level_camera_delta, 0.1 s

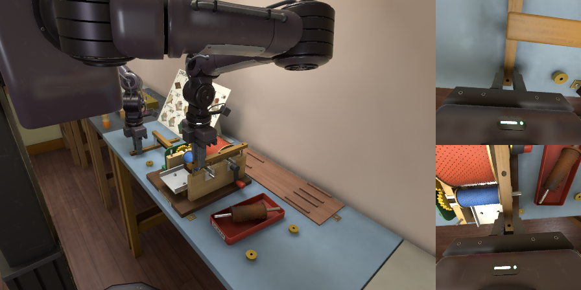R -42 429 658, 0 100 0, 62 0 -79, 17. L -311 571 941, -1 100 0, 62 0 -79, 17. Base. Camera 1444, 2 49 87, 100 -4 0

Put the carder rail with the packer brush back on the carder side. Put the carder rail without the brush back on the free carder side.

R500508500500500500491 L500501500500500500491 B500500500
